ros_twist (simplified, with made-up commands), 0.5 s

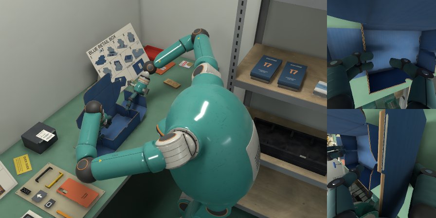R 434 -239 67, 23 63 -74, -3 -75 -66, 81, tips 0 -49 145, 12 50 147, -12 48 147. L 486 -33 71, 10 -38 -92, -25 -90 35, 32, tips 0 25 130, 12 -24 131, -12 -24 130. Base. Camera -188 1023 1201, 26 -73 -63, -95 -33 -1

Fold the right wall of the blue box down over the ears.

right_twist: {linear: {x: 0.003, y: 0.059, z: 0.034}, angular: {x: 0.03, y: -0.25, z: 0.03}}
right_gripper: {position: 0.079}
right_thumb: {thumb_x: 0.000, thumb_y: 0.000, thumb_z: 0.000}
right_index: {index_x: 0.000, index_y: -0.005, index_z: -0.002}
right_middle: {middle_x: 0.000, middle_y: 0.000, middle_z: 0.000}
left_twist: {linear: {x: 0.000, y: 0.000, z: 0.000}, angular: {x: 0.00, y: 0.00, z: 0.00}}
left_gripper: {position: 0.040}
left_thumb: {thumb_x: 0.000, thumb_y: 0.000, thumb_z: 0.000}
left_index: {index_x: 0.000, index_y: 0.000, index_z: 0.000}
left_middle: {middle_x: 0.000, middle_y: 0.000, middle_z: 0.000}
cmd_vel: {linear: {x: 0.000, y: 0.000}, angular: {z: 0.000}}
